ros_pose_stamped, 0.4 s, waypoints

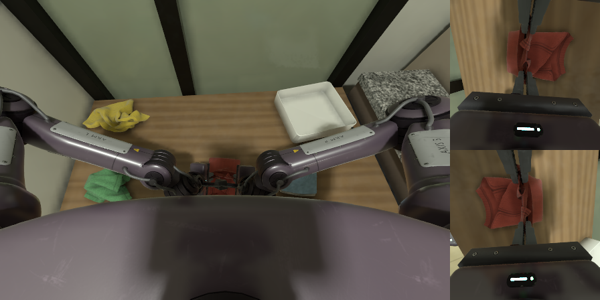R 307 -42 95, 45 19 -87, 89 -6 45, 3. L 312 55 97, 42 -25 -87, -89 6 -45, 5. Base. Head 0 64. Camera 116 0 722, 43 0 -90, 0 -100 0
right_pose: {position: {x: 0.3071, y: -0.0415, z: 0.0954}, orientation: {x: 0.689, y: 0.679, z: 0.236, w: 0.094}}
right_gripper: {position: 0.0033}
left_pose: {position: {x: 0.3118, y: 0.0549, z: 0.0973}, orientation: {x: -0.641, y: 0.724, z: -0.243, w: 0.076}}
left_gripper: {position: 0.0055}
base: {forward: 0.0000, left: 0.0000, turn_left: 0.000}
head: {pan: 0.001, tilt: 1.118}

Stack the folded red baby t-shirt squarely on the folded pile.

right_pose: {position: {x: 0.2768, y: -0.0396, z: 0.0657}, orientation: {x: 0.688, y: 0.679, z: 0.237, w: 0.094}}
right_gripper: {position: 0.0010}
left_pose: {position: {x: 0.2812, y: 0.0568, z: 0.0685}, orientation: {x: -0.640, y: 0.724, z: -0.244, w: 0.076}}
left_gripper: {position: 0.0072}
base: {forward: -0.0003, left: -0.0008, turn_left: -0.001}
